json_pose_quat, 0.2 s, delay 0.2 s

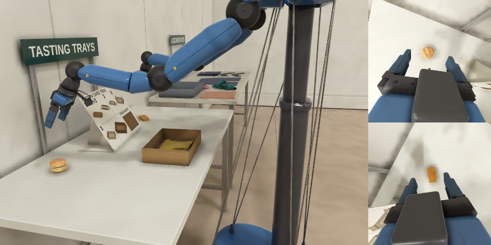R 764 -419 215, 35 -36 -86, -71 -70 0, 70. L 786 358 218, 49 9 -87, 18 -98 0, 92. Base. Camera -43 1291 531, 29 -91 -28, -96 -29 -2
{"right": {"position": [0.764, -0.419, 0.215], "rotation": [0.102, 0.890, -0.374, 0.239], "gripper": 0.070}, "left": {"position": [0.786, 0.358, 0.218], "rotation": [0.023, -0.962, -0.088, -0.256], "gripper": 0.092}, "base": [0.000, 0.000, 0.000]}

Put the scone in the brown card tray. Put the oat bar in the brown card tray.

{"right": {"position": [0.764, -0.419, 0.178]}, "left": {"position": [0.786, 0.358, 0.180]}}
